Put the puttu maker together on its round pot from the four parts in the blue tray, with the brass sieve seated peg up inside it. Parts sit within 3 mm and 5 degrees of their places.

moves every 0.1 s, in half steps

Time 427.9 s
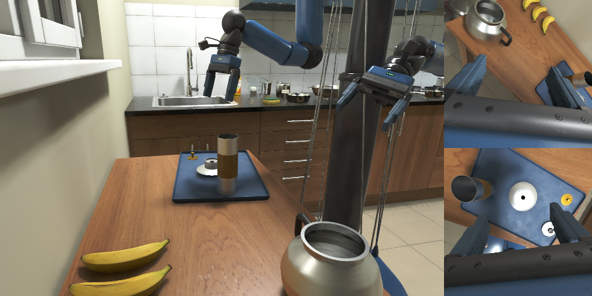C517 R495525472478596484433497574094e577492514 L574525399433559455431473567094e679490471

hold
R493502498498492501500
R484506495497482502500
R476510490492468503500
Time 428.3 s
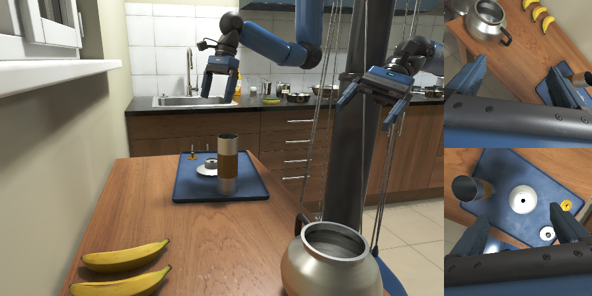C517 R492526472479596480426497567094e576492513 L574525399433559455431473567094e679490471

R471512487489452505500
R476514490489448505500
R486516498488452504500
R501516504490460503500
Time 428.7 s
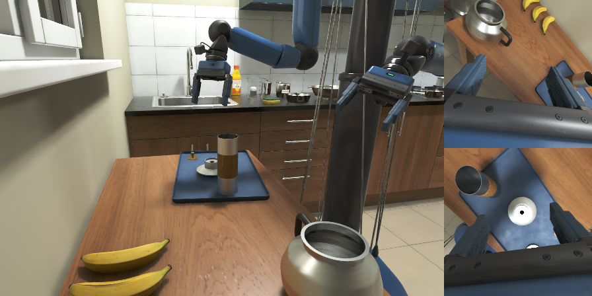C517 R488530470486593465407500536094e572492510 L574525399433559455431473567094e679490471

R510516510491468501500
R511512509494480502500
hold
hold
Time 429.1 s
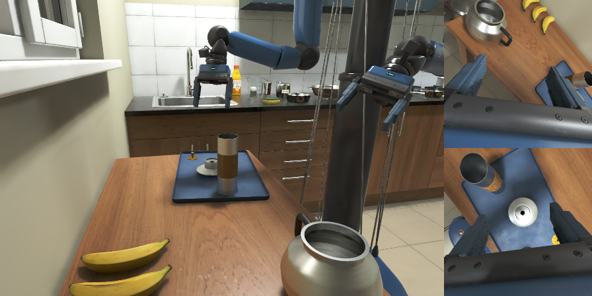C517 R490532471490591460403499524094e573492510 L574525399433559455431473567094e679490471

hold
hold
R500504500 L500504500
R500516500e497516500 L500516500e500516500
R500530500e497534500 L500530500e500534500
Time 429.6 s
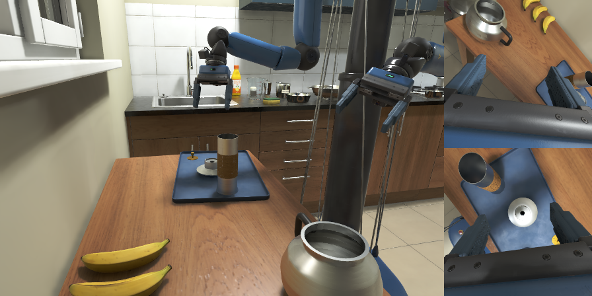C517 R489534471490591461403499524094e573493510 L574527399433559455431473567094e679491471

R500544500e499542498 L500544500e500542500
R500550500e500540500 L500550500e500540500
R500548500e500540500 L500546500e500540500
R501540502e500540500 L500540500e500540500
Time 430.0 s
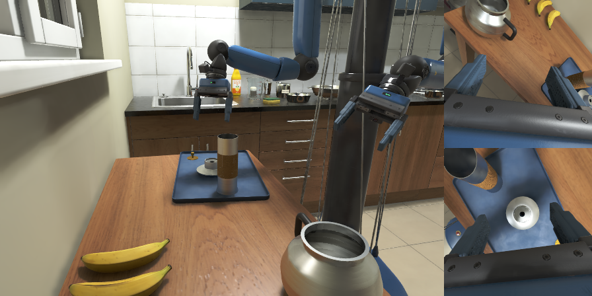C517 R489544471490591461403500524094e573503510 L574537399433559455431473567094e679500471

R501538502e500540500 L500538500e500540500
R500538500e497540500 L501538502e500540500
R502540499e497540500 L501540502e500540500
R500538500e497540500 L500538500e500540500
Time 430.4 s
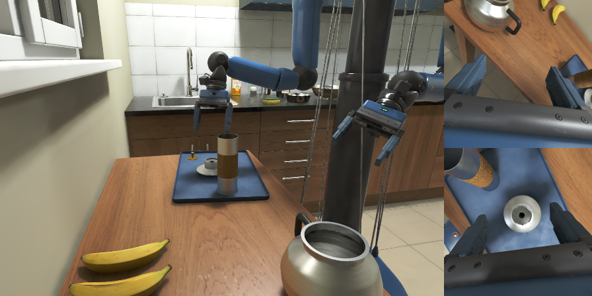C517 R490553471490591461403500524094e573512510 L574546399433559455431473567094e679509471

R500528500e497540500 L500528500e500540500
R500512500e496528498 L500514500e500528500
hold
hold
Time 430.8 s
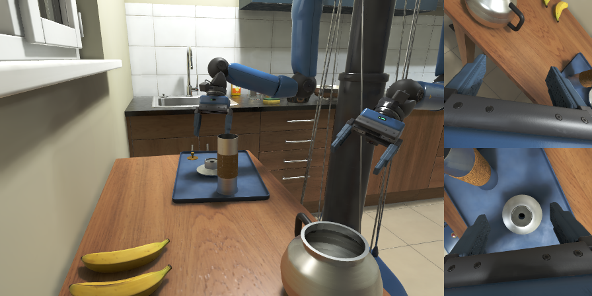C517 R490557471490591461403500524094e573518510 L574550399433559455431473567094e679515471

L500500500
hold
R500502500500500500480
R500516500
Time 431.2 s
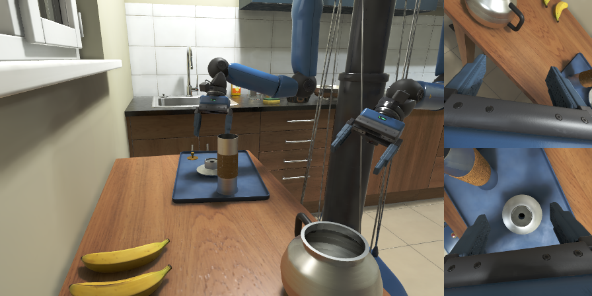C517 R489557471490591461403499524094e573517510 L574550399433559455431473567094e679515471

R500534500
R500556500
R498576501
R498580501
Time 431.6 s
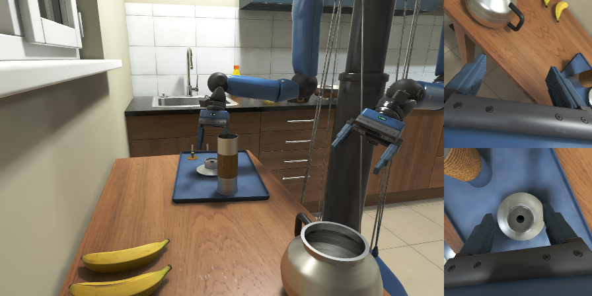C517 R489571471490591461403500524074e574517510 L574550399433559455431473567094e679515471

R500572500500500500500
R500552500
R500534500
R500518500
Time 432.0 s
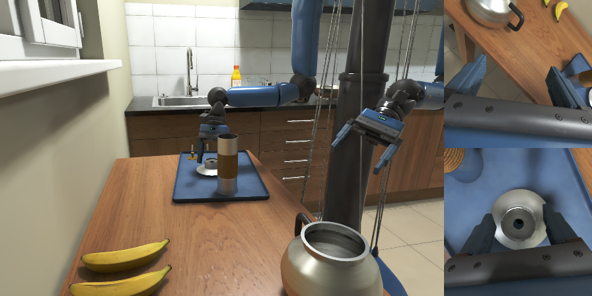C517 R489582471490591460403500524074e573517510 L574550399433559455431473567094e679515471

hold
hold
R501500502500500500469
R501500502
hold
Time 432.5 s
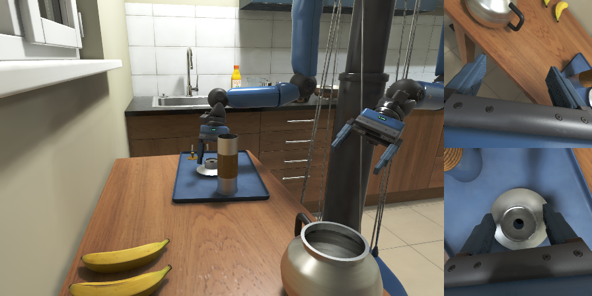C517 R489582471490591460403500524071e573517510 L574550399433559455431473567094e679515471

hold
hold
hold
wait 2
R499480498
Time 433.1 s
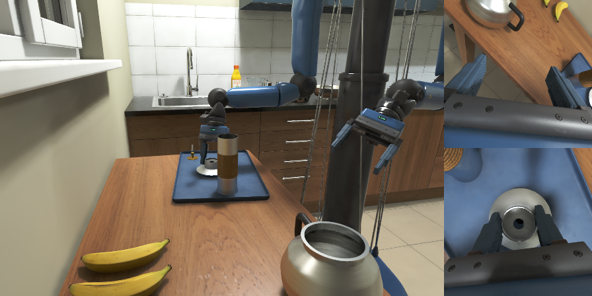C517 R489582471490591460403500524051e573517510 L574550399433559455431473567094e679515471

R492462493
R474450472
R458444449500498500500
R447448430500496500500
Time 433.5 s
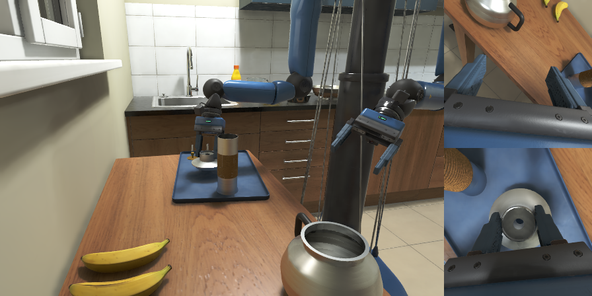C517 R484572465490591461403500524051e567518509 L574550399433559455431473567094e679515471

R444456420500496500500
R446462413500496500500
R452464407
R459468403498498501500
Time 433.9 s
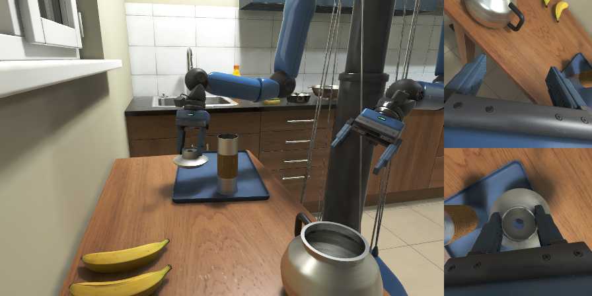C517 R472564446492592461402500521051e550516502 L573550399433559455431473567094e679515471

R465470402498498501500
R476470399
R483472396499498498500
R495474395
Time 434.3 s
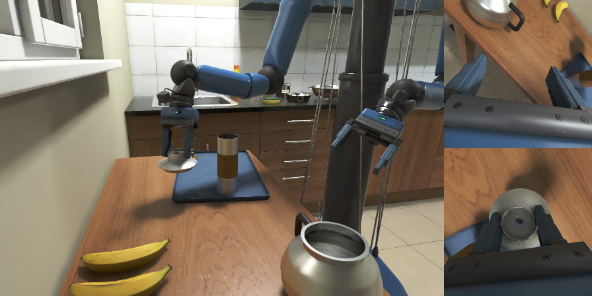C517 R467558423493592460402500520051e538511490 L574550399433559455431473567094e679515471

R505474395498498501500
R518476395498496501500
R529476397
R540478402500496500500
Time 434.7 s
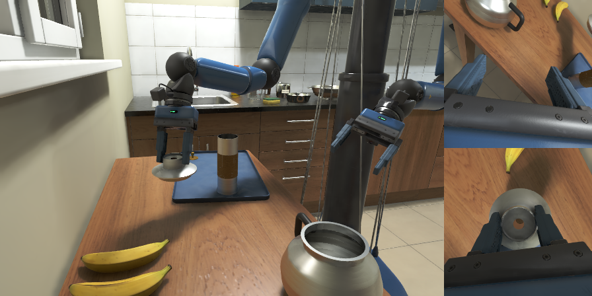C517 R470554400493591460402500518051e532506478 L574550399433559455431473567094e679515471

R549482405500494500500
R557484409498494501500
R565484416498494501500
R573484420500494500500
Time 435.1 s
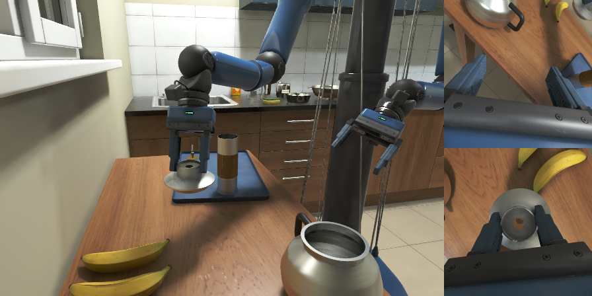C517 R482550379495591460401500513051e534501467 L574550399433559455431473567094e679515471

R579486425500494500500
R585488430499492498500
R589490435499490498500
R588490441498490501500
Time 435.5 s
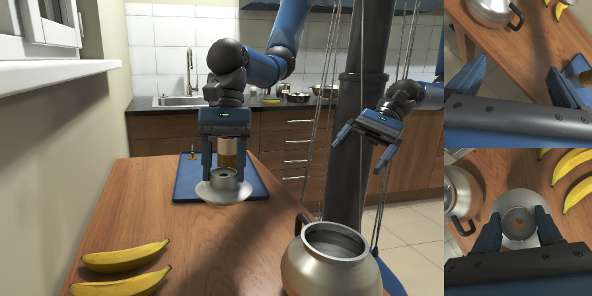C517 R501548363498591459400500507051e539498458 L574550399433559455431473567094e679515471

R586492448500490500500
R568496461499492498500
R546496474499494498500
R525498490
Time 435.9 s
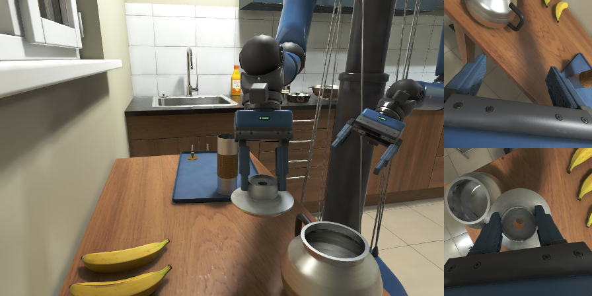C517 R516548354500591459400501501051e544496453 L574550399433559455431473567094e679515471

hold
hold
hold
hold
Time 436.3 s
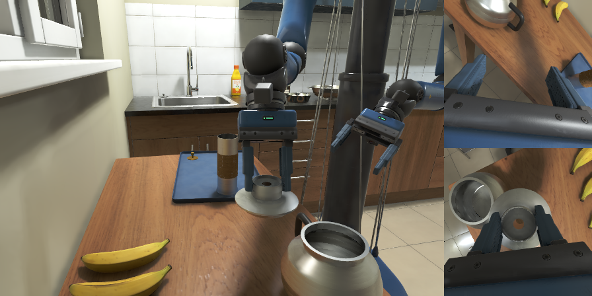C517 R517548354500591459400501501051e545495453 L574550399433559455431473567094e679515471

hold
R515498494498498501500
R533498484498494501500
R545496477501490502500
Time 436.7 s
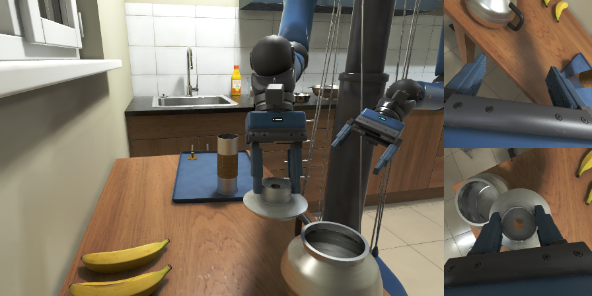C517 R521548351501591459400500498051e546495452 L574550399433559455431473567094e679515471

R553496474501490502500
R556498472500490500500
R556500472500490500500
R554502473498490501500
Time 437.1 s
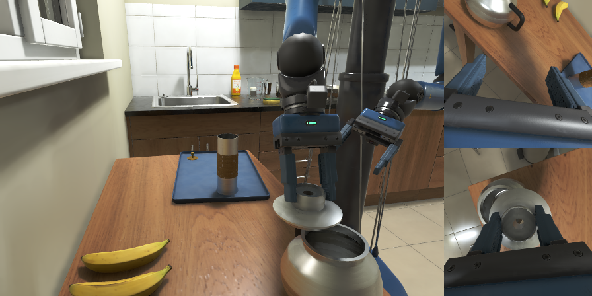C517 R534548345504591459401500490051e550492447 L574550399433559455431473567094e679515471

R554506476498490501500
R545512480500492500500
R533520484500494500500
R519522491
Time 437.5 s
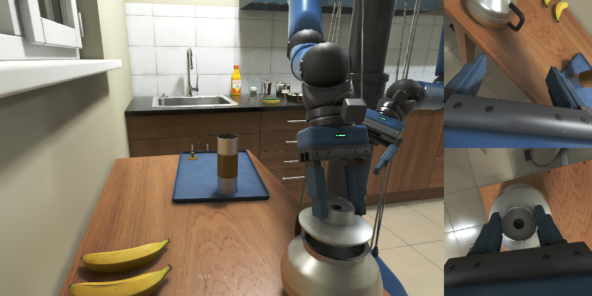C517 R543552340506591459401499484051e553488443 L574550399433559455431473567094e679515471

R506518498500498500500
R501516502
R498516501
R498516501
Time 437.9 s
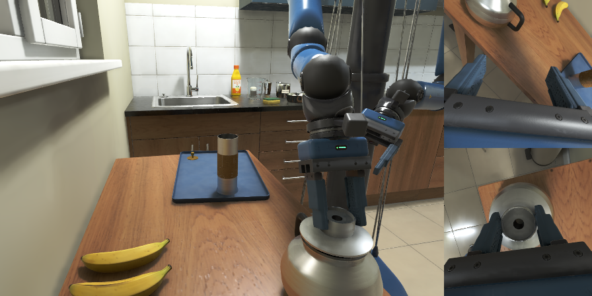C517 R543557340506591460401499484051e553487441 L574550399433559455431473567094e679515471

R500512500
R501506502
hold
hold
hold
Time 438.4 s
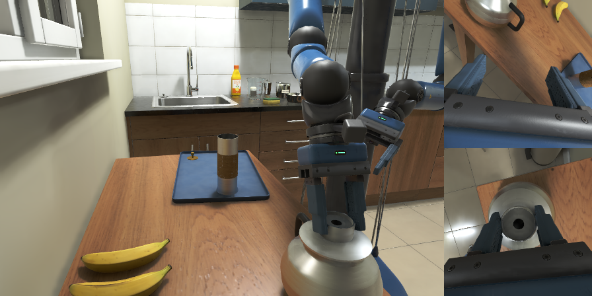C517 R543558340506591460401499484051e553487441 L574550399433559455431473567094e679515471

R500500500500500500517
hold
hold
hold
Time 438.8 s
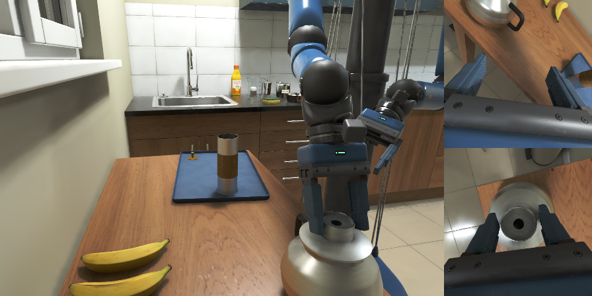C517 R543558340506591459401499484068e553486441 L574550399433559455431473567094e679515471

hold
hold
R501490502
R501474502
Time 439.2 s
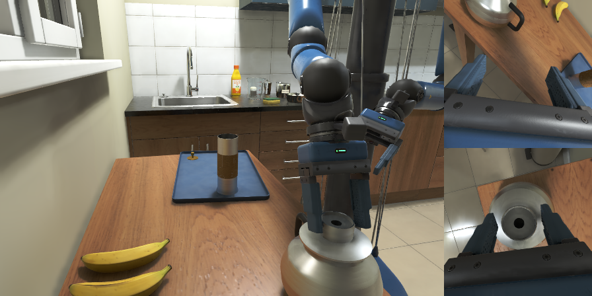C517 R543557340506591460401499484068e553487441 L574550399433559455431473567094e679515471

R495466511
R487466527500502500500
R476472552500506500482
R467474576500508500500
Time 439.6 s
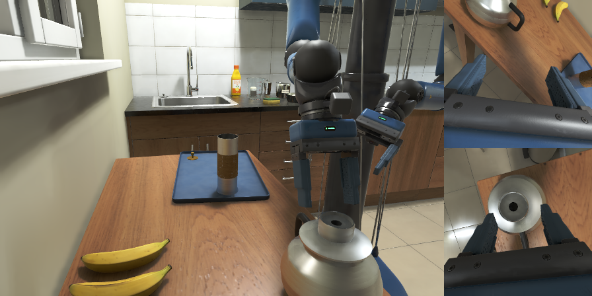C517 R539550349505591459401499487068e553494449 L574550399433559455431473567094e679515471

R460478591500508500500
R456480596500510500500
R457484598502510499500
R457486598502510499500
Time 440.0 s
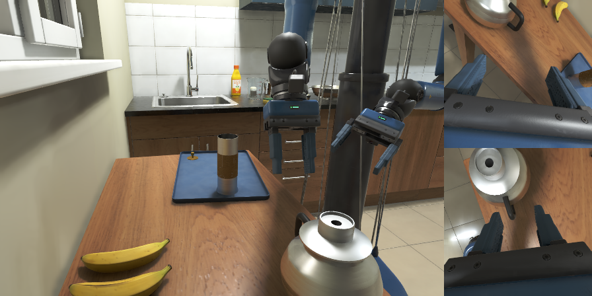C517 R530545370502591459400500494050e553506467 L574550399433559455431473567094e679515471

R457488598503512500500
R457490598503514500500
R456490599502514499500
R454492600500514500500
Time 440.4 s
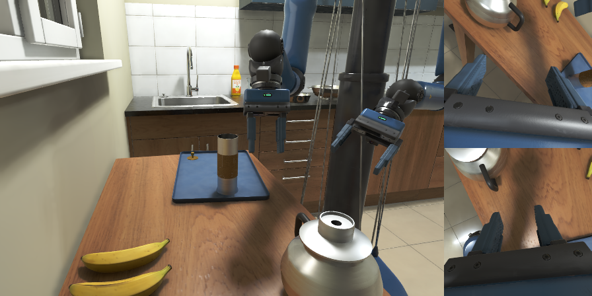C517 R520542392498591459400500504050e554513482 L574550399433559455431473567094e679515471

R455494597501516502500
R455496597503518500500
R456496599502520499500
R456498599502520499500
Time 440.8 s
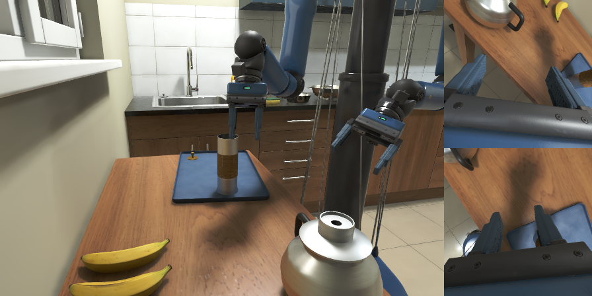C517 R510541414493592460402500518050e557516496 L574550399433559455431473567094e679515471

R453498599502522499500
R453500599503524500500
R454502600501524502500
R454504600500526500500
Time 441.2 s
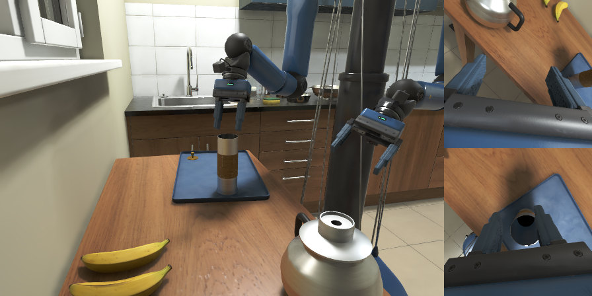C517 R500541436486592463406500535050e563518506 L574550399433559455431473567094e679515471

R454506600502528499500
R453508599503530500500
R453510599503530500500
R454512600503532500500
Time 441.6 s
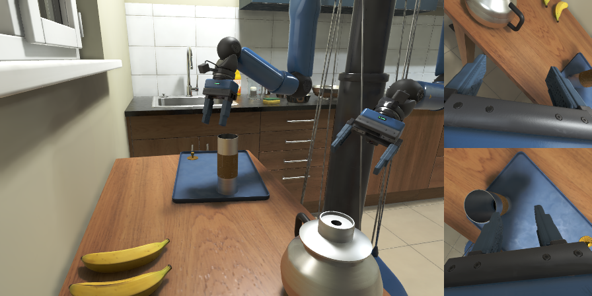C517 R491543457479592467416500555050e569518510 L574550399433559455431473567094e679515471

R453516601501534502500
R453520601500534500500
R454522600502532499500
R454526600503532500500
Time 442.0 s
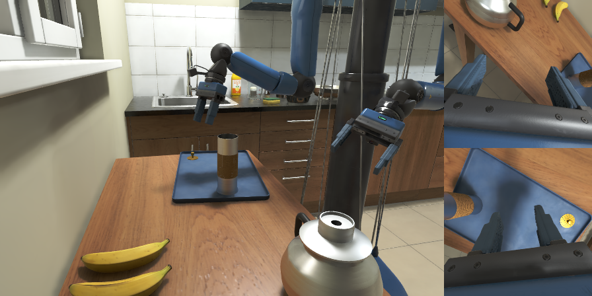C517 R481547480472592473433501574050e572517510 L574550399433559455431473567094e679515471

R455532597503532500500
R455538595502530499500
R457548591502528499500
R461560585503526500500
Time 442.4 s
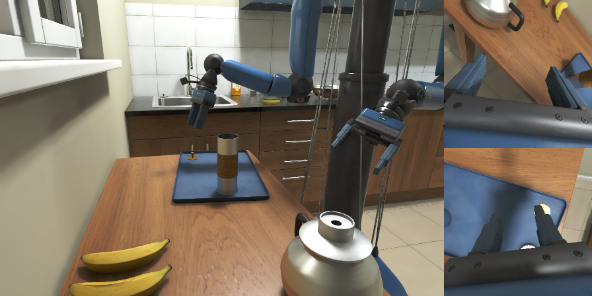C517 R472556500468593481450501587050e569518508 L574550399433559455431473567094e679515471

R467572574501522502500
R475582558501516502500
R483578537503510500500
R491560519
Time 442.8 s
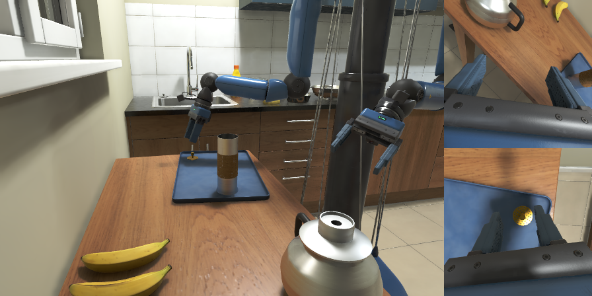C517 R467572510466593485459500591050e567518508 L574550399433559455431473567094e679515471

R496538505500502500500
hold
hold
hold
hold
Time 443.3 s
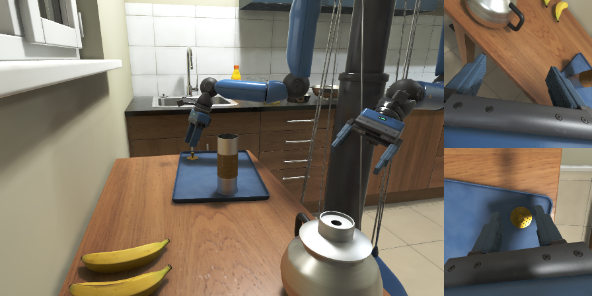C517 R467576511466593485460500592050e566518508 L574550399433559455431473567094e679515471

R500514500500500500483
R501530502
R501540502
R498542501
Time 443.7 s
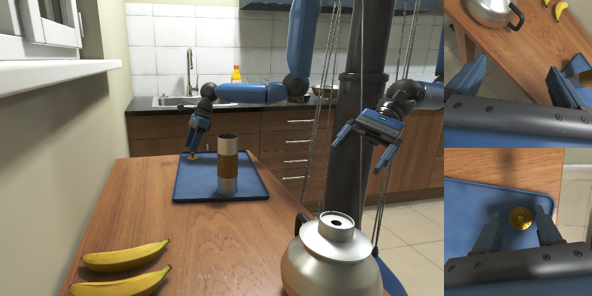C517 R467581511466593485460500592050e566518508 L574550399433559455431473567094e679515471

R498534501
R500524500
R502512499
hold
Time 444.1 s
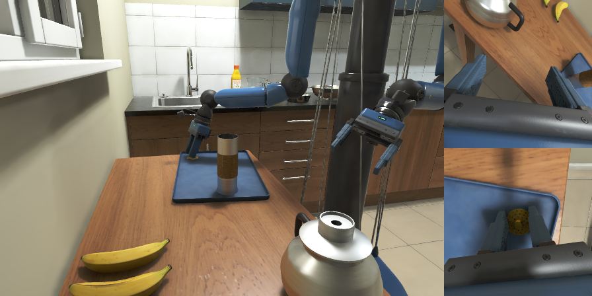C517 R467587511466593485460500592033e565518508 L574550399433559455431473567094e679515471

hold
R501500502500500500467
hold
R500500500
hold
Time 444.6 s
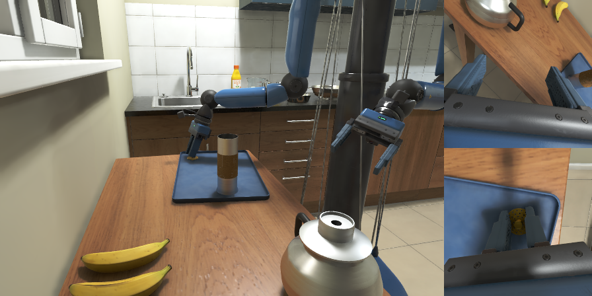C517 R467587511466593485460500592018e565518508 L574550399433559455431473567094e679515471

hold
hold
hold
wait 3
R500482497
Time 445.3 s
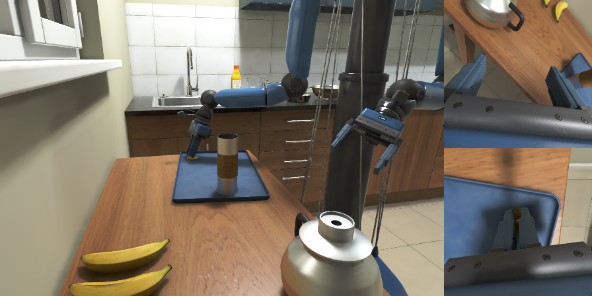C517 R467587511466593485460500592011e565518508 L574550399433559455431473567094e679515471

R499464491500498500500
R496452468500490500500
R494448440500482500500
R492450417500478500500
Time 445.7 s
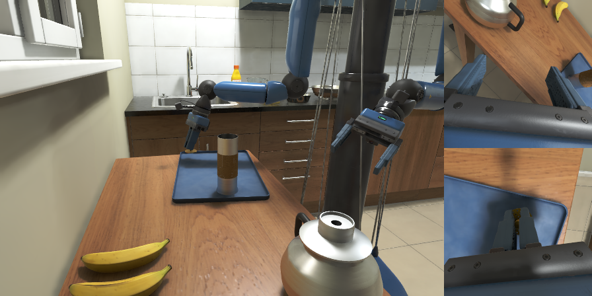C517 R466576501467593482452500588011e565518508 L574550399433559455431473567094e679515471

R494456403500476500500
R499462400500474500500
R502466397498472501500
R505470398497472500500
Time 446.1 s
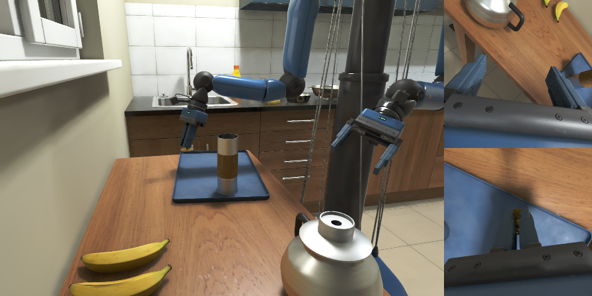C517 R466568479471593476435499576011e562518508 L574550399433559455431473567094e679515471

R509472397497474500500
R513472396500476500500
R516474397500476500500
R519476397498474501500
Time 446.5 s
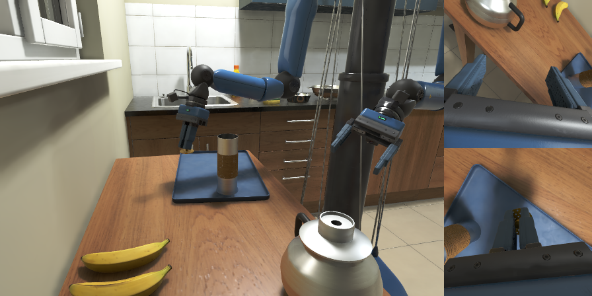C517 R469562456476593471422499562011e557517505 L574550399433559455431473567094e679515471

R522476397497476500500
R525476398499478498500
R527478398500478500500
R531480400500478500500
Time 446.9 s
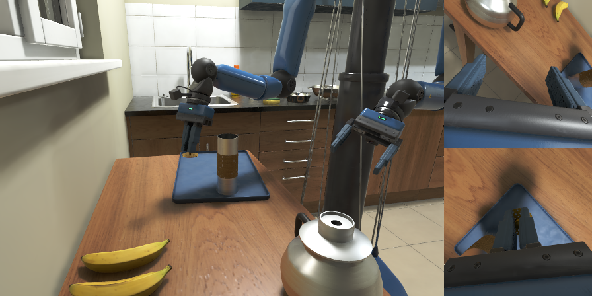C517 R475558433481593467412499548011e551516499 L574550399433559455431473567094e679515471

R534480401499478498500
R538480403499480498500
R541480403498480501500
R542482405498480501500
